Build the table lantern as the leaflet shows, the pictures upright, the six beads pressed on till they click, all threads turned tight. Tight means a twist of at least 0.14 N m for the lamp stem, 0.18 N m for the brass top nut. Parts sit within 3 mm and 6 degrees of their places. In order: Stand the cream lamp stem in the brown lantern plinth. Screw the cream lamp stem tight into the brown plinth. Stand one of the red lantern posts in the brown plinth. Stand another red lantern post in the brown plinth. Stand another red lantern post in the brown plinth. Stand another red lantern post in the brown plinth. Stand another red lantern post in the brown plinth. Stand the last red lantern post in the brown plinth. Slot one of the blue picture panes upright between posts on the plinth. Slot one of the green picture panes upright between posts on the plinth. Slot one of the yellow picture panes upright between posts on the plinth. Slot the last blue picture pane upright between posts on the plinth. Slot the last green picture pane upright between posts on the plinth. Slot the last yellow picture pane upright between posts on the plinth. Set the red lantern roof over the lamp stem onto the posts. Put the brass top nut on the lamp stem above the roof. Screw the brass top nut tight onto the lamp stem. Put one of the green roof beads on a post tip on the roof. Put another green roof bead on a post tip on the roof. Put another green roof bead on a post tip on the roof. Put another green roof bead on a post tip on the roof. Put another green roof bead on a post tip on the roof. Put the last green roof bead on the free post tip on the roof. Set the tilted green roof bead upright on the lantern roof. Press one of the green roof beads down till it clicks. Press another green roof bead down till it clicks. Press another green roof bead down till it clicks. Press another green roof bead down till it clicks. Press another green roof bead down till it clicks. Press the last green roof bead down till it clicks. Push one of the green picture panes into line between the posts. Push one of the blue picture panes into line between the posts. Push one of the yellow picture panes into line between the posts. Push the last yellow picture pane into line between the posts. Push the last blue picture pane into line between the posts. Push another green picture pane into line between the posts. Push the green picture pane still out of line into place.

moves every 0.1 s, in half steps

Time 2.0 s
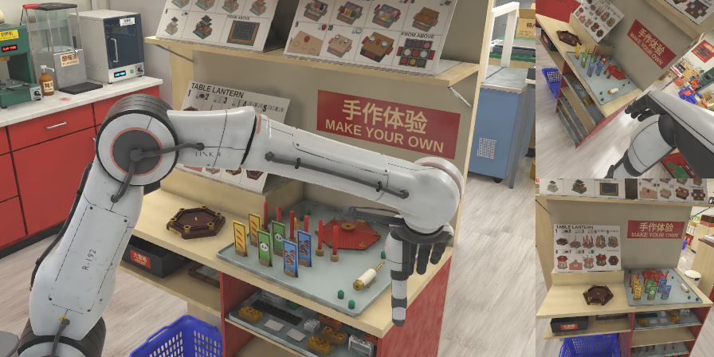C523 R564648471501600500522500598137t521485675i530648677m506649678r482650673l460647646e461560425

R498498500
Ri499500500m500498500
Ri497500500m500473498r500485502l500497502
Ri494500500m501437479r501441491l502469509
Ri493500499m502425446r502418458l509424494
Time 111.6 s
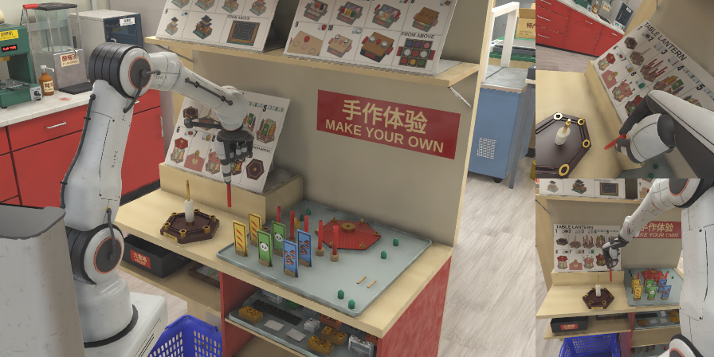C523 R469664645501600501497499600000t521553676i523581678m510564589r485561579l469559572e430560527

R396486523504478503500
R396486511504480503500
R394488502502480502500
R393488496502480502500
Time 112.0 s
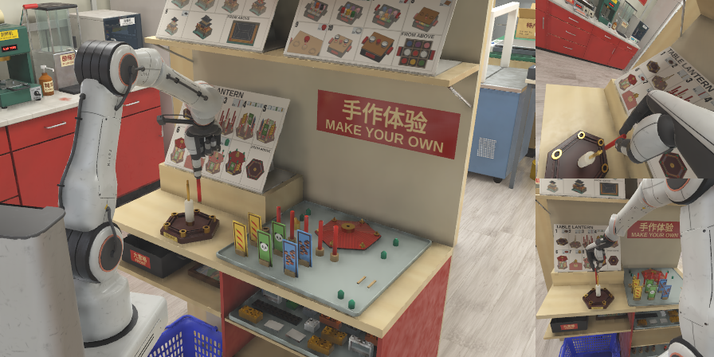C523 R445661647501600502481498598000t521553676i523581678m510564589r485561579l469559572e424559525

R398492493502480502500
R414512494502482502500
R438534494502488502500
R466542496502494502500
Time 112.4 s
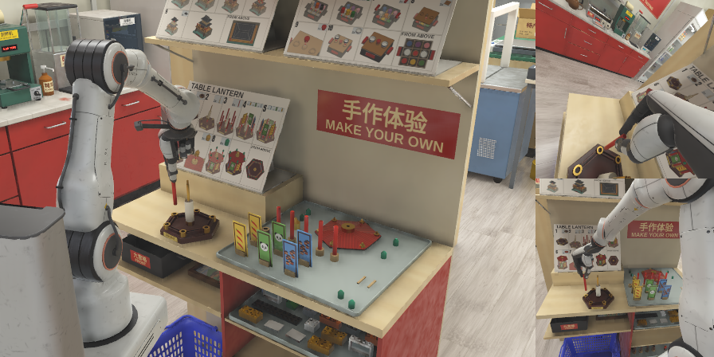C523 R428666647501600503470497595000t521553676i523581678m510564589r485561579l469559572e420558524

R489536496
R501522496
hold
R500500498
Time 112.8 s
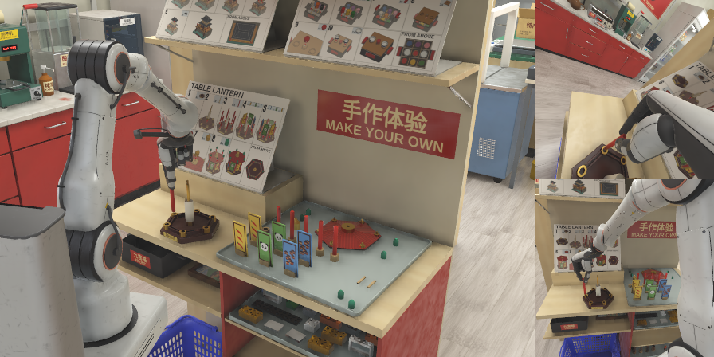C523 R428670646500600504470496595000t521553676i523581678m510564589r485561579l469559572e420558526

R500498498
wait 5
R503500496
R505504495
R505506493
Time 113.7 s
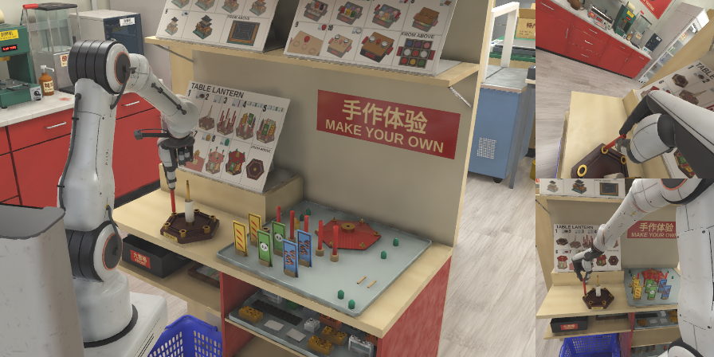C523 R428671646500600504470496595000t521553676i523581678m510564589r485561579l469559572e421559526

R503508494
R501508496
R500510498
R500510498
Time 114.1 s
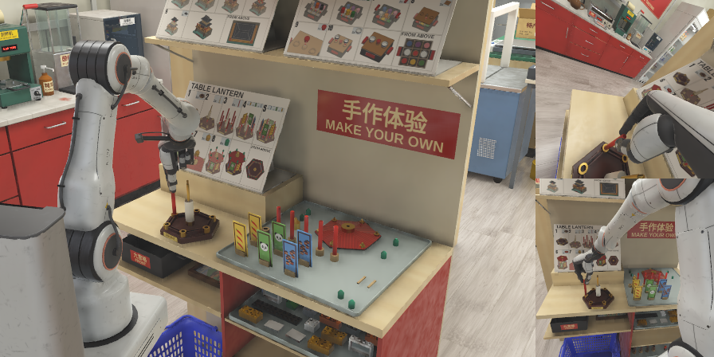C523 R429673646500600504470496595000t521553676i523581678m510564589r485561579l469559572e421559527

R500510498
R500510498
R501510496
R501506496
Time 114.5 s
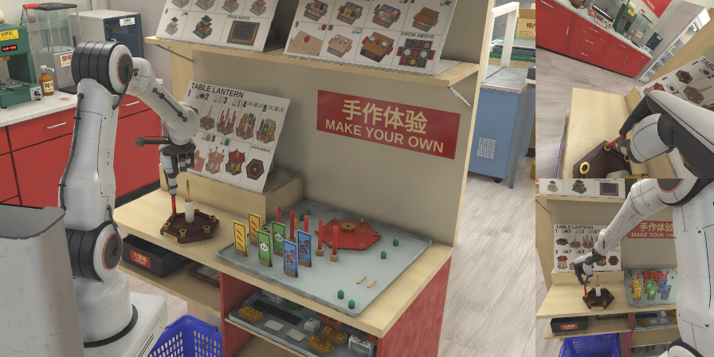C523 R429676646500600504470496595000t521553676i523581678m510564589r485561579l469559572e421559528

R500498498
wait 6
Rt501504499i501496499
Rt500499500i500501500
hold
Rt500499500i500502500
Rt500498500i499502500
Rt500497500i499503500
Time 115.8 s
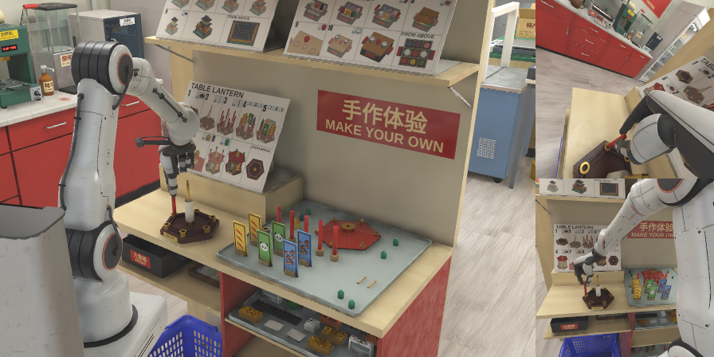C523 R429676646500600504470496595003t521550676i522584678m510564589r485561579l469559572e421559528

Rt500497500m500499502r500499501l500499501
Rt500497500m500497505r500498506l501498505
Ri500501500m500496507r500498505
Ri500501500m499499509r500498509l501498508
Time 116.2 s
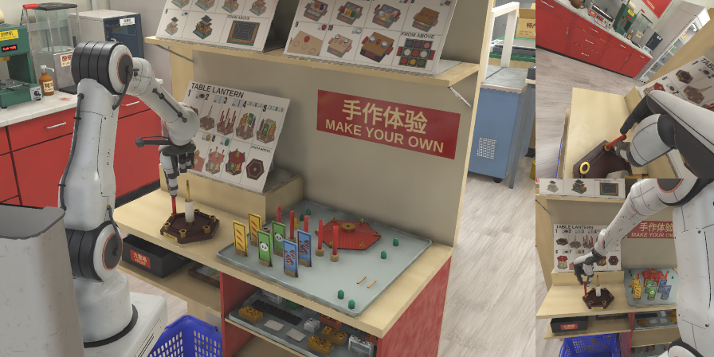C523 R429676646500600504470496595005t521547676i522586678m510560596r486559585l469557577e421559528

Rl500500505
Rm500500505r500499507l500501504
Rm500500503r500500503l501500502
Rm500500503r500500503l501499503
Rm500501503l501499501
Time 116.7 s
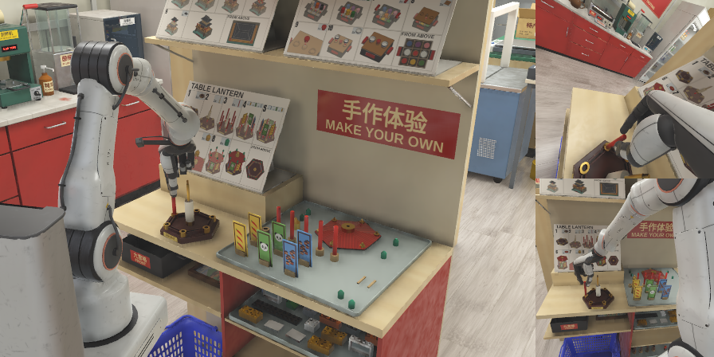C523 R429676646500600504470496595006t521547676i522587678m509561603r486557593l469556583e421559528

R500486498l501499501
R500468498m500501502
R505444495
R512424492
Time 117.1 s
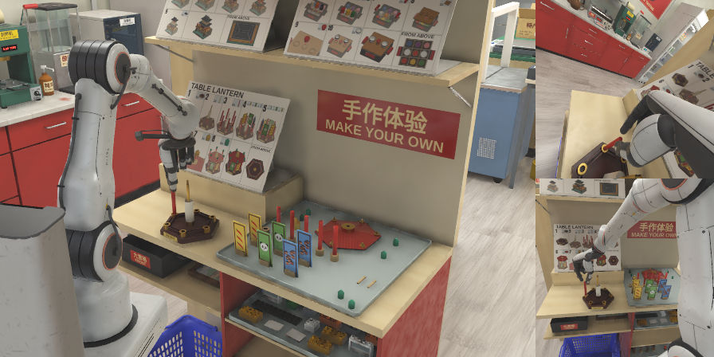C523 R429669646500600504470496595006t521547676i522587678m509562605r486557594l470555584e421558525

R533422488
R559434480498504500500
R580460472498506502500
R591486468498506502500
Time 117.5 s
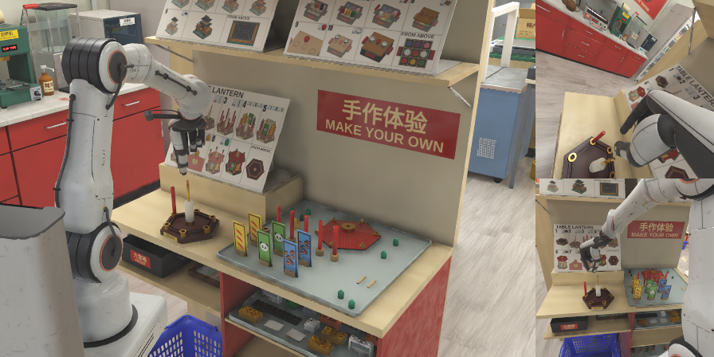C523 R440655642500600504472496596006t521547676i522587678m509562605r486557594l470555584e421556519

R596506467498506500500
R596512467498506500500
R598512465498506500500
R596512465498506500500
